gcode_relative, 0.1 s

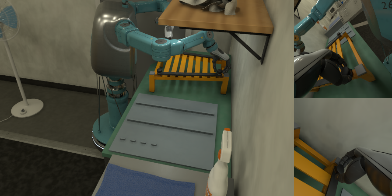R 604 -398 155, 0 0 -100, 93 -38 0, 30, tips 14 24 124, 24 68 125, 7 69 125. L 363 -39 153, 0 1 -100, 7 100 1, 30, tips 17 -24 125, 25 -69 126, 6 -69 126. Base. Camera 70 -1638 852, 8 82 -57, 99 -10 -1

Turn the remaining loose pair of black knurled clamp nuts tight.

T1 G91 G1 X-0.6 Y-0.5 Z0.7 A0.4 B0.1 C9.9 S30.1
T2 G91 G1 X0.5 Y0.2 Z0.6 A0.0 B-0.2 C10.0 S31.1
T2 M100 (thumb) -1.4 -0.6 0.0
